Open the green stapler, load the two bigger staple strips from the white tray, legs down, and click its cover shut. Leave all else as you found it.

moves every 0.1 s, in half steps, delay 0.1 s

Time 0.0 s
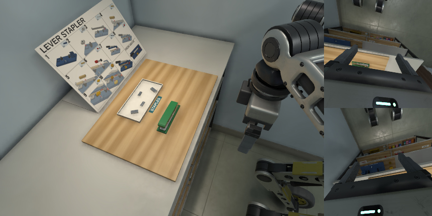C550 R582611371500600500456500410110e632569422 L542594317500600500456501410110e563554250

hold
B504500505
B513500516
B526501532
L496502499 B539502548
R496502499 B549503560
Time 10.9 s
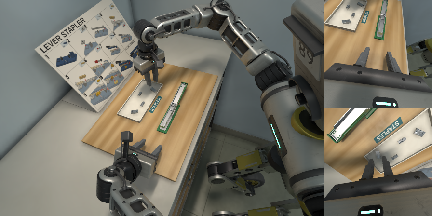C550 R479634400500600500427500432024e543584434 L481637332533557575591500459048e515585245

hold
hold
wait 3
R500516500
R500532500
R500538500
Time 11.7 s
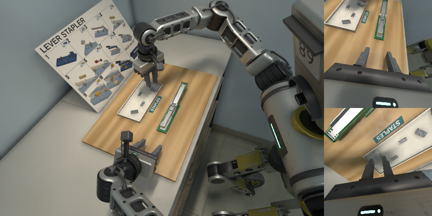C550 R479636400500600500427500432024e543586435 L481637332533557575591500459048e515585245

R500530500
R500518500
R500510500500500500485
R501504498
hold
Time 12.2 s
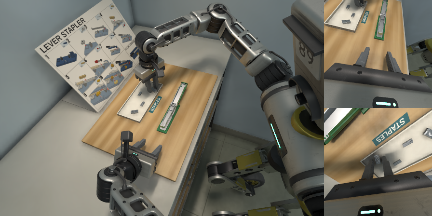C550 R479642400500600500427500432012e542587435 L481637332533557575591500459048e515585245

hold
hold
R500500500500500500496
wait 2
R500480500
R501460496500504500500
R508450477503518503500e504470489
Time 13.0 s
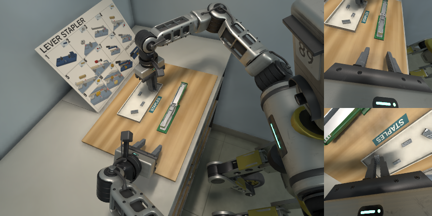C550 R479638399500600499426500432012e542586435 L481637332533557575591500459048e515585245

R514454454506538508500
R522470433507554511500
R526488422506566513500
R528498416505570515500
R528498415505572515500e486456455
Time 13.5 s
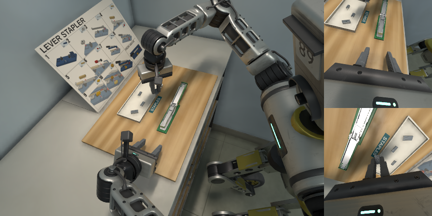C550 R485631382491599508403493475012e541577429 L481637332533557575591500459048e515585245

R528498416505572515500e482450443
R529498419505572515500e479452433
R527500425505566515500e480456431
R524502434504556512500e483464434
R517510459502536507500
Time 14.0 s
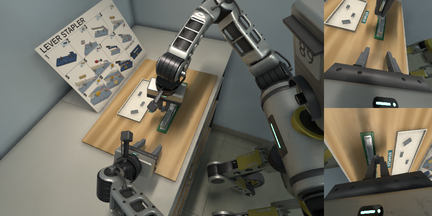C550 R492631362486597520408480533012e536565411 L481637332533557575591500459048e515585245

R508518484499516502500
R501514498
hold
R500500500
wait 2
R500506500
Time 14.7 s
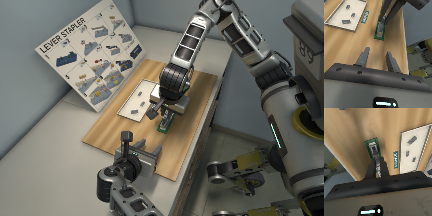C550 R493633359487597521410480539012e535565409 L481637332533557575591500459048e515585245

R501512498
R501512498500502500500
R502508501
R502506501
R503502499
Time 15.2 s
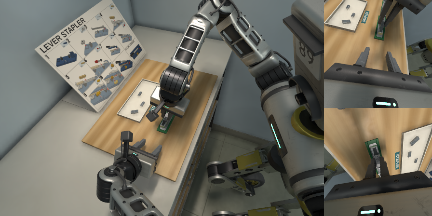C550 R493636359487597521411480540012e534565409 L481637332533557575591500459048e515585245

hold
R503500499498500495500
R500502500495500485500
R500504500488498479500
R497504501476498483500
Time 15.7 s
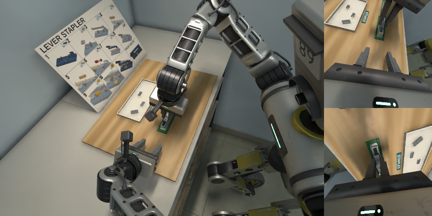C550 R494636359496599517409489540012e533568410 L481637332533557575591500459048e515585245

R497506503469500491500
R499504502475500498500
hold
hold
hold
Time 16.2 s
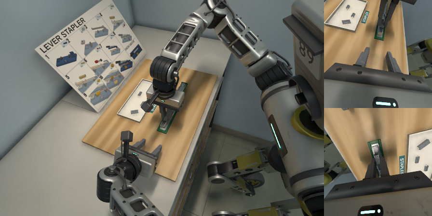C550 R494637359499600500409499541012e534572418 L481637332533557575591500459048e515585245

R499500502500500500512
R501500503
R501500503
R501496503
R497482501502502501500
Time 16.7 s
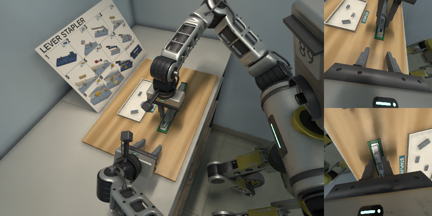C550 R494637360499600501409499541024e535572418 L481637332533557575591500459048e515585245

R491470501500508500500
R468474508500528500500e499486485
R445484518500550500500
R432492525500562500500
R429496528500566500500
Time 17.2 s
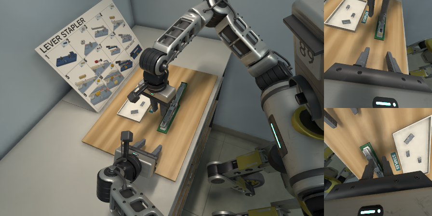C550 R484631363500600501426499567024e533570415 L481637332533557575591500459048e515585245

R427496527500568500500
R427496525500566500500
R429498526499564502500
R436500524499558502500
R459512515500538500500
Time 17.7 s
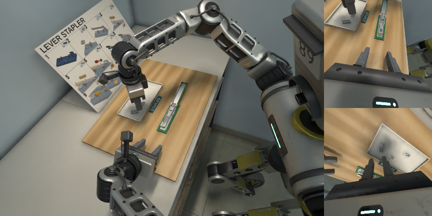C550 R465631370500600500476500597024e527573407 L481637332533557575591500459048e515585245

R481524506500518500500e486520497
R495520502e494516506
R499508502
hold
hold
hold
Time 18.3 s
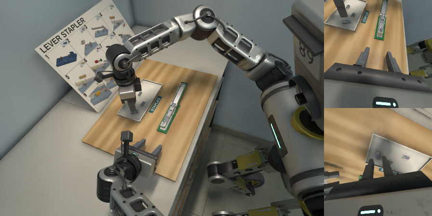C550 R463634371500600500484500599024e525576407 L481637332533557575591500459048e515585245

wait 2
R500516500
R502532501
R502536501
R503530499
R501520498
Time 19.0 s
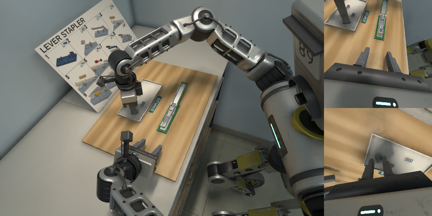C550 R463641371500600500484500599024e524578408 L481637332533557575591500459048e515585245

R500510500500498500485
hold
R498500499
hold
hold
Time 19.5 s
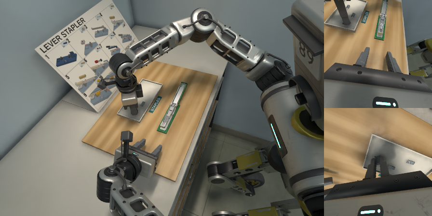C550 R463642371500600500483500599012e524579408 L481637332533557575591500459048e515585245

R500500500500500500496
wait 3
R500480500
R504458499500498500500
R527448497506480500500
R551454495512458502500
R573472492516440502500
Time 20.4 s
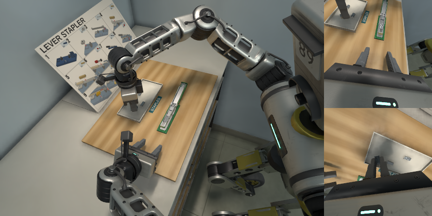C550 R466634370500600503474497596012e528574409 L481637332533557575591500459048e515585245

R584488490519432500500
R589498489519428500500e536474524
R587498489519428500500e536476524
R582498491517432500500e531480520
R571502491515442499500
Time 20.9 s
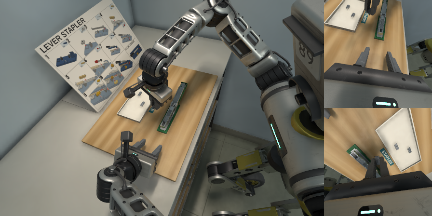C550 R488631368491598517422482560012e537568416 L481637332534557575591500459048e515585245

R545510493511464500500
R520518497504484499500
R504514499
hold
hold
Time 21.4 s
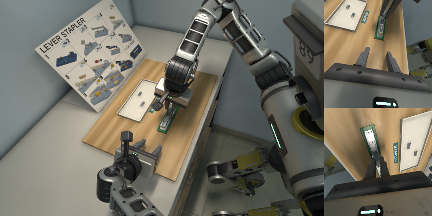C550 R497633367487597521410479539012e538567417 L481637332533557575591500459048e515585245

hold
hold
R500506500
R500512500
R500514500
R501510498
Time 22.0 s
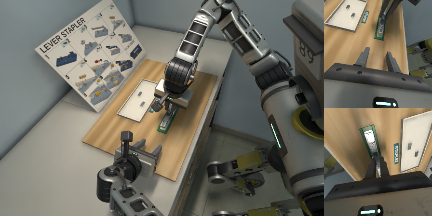C550 R496635367487597521411479540012e538568417 L481637332533557575591500459048e515585245

hold
R503502499
R504500499501498498500
R503500499498498495500
R500502500494500487500
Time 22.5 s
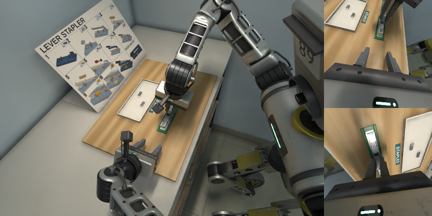C550 R497636366488597520410481539012e537568417 L481637332533557575591500459048e515585245

R498502499490502480500
R494502494490500480500
R492502487493500485500
R492504482492500493500
R493502485487500500500
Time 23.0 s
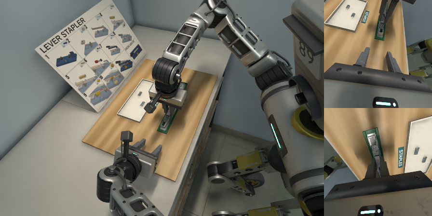C550 R496637364502599513409497540012e534572417 L481637332533557575591500459048e515585245

R495502490482500502500
R498502495482500504500
R499502497488500504500
R500500500
hold
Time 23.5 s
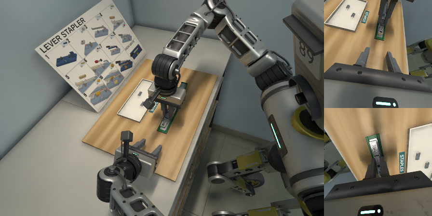C550 R495637362500600501409499540012e535575421 L481637332533557575591500459048e515585245

hold
R501500503500500500512
hold
R501498503
R501496503
R501482504
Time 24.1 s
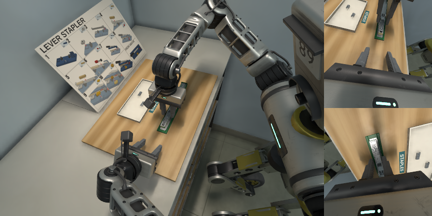C550 R495637363500600501409499540024e536575422 L481637332533557575591500459048e515585245

R503470510495500502504
R516476538482500508500e552512557
R531492568470500513505
R538500590463498514500
R541502593460498516506
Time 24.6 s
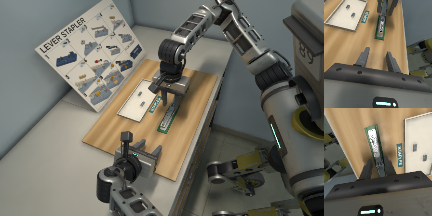C550 R499632373493599486409499540033e553583440 L481637332533557575591500459048e515585245

R541504593460500516500
R540502591462500516500
R534502578468500512500
R526502558476500508500
R514500533488500504500
